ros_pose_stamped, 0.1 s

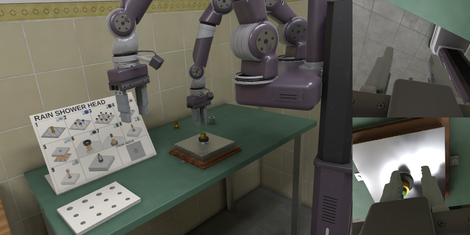R 373 30 120, 0 1 -100, -25 -97 -1, 30. L 262 491 311, 0 -1 -100, -1 -100 1, 52. Base. Camera -255 953 510, 60 -74 -31, -79 -61 -10
right_pose: {position: {x: 0.3731, y: 0.0302, z: 0.1196}, orientation: {x: -0.992, y: 0.127, z: -0.001, w: 0.004}}
right_gripper: {position: 0.0303}
left_pose: {position: {x: 0.2617, y: 0.4912, z: 0.3115}, orientation: {x: 1.000, y: -0.004, z: 0.001, w: 0.005}}
left_gripper: {position: 0.0523}
base: {forward: 0.0000, left: 0.0000, turn_left: 0.000}

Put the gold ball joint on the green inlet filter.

right_pose: {position: {x: 0.3749, y: 0.0290, z: 0.1122}, orientation: {x: -0.992, y: 0.127, z: -0.003, w: 0.002}}
left_pose: {position: {x: 0.2614, y: 0.4922, z: 0.3111}, orientation: {x: 1.000, y: -0.004, z: 0.001, w: 0.006}}
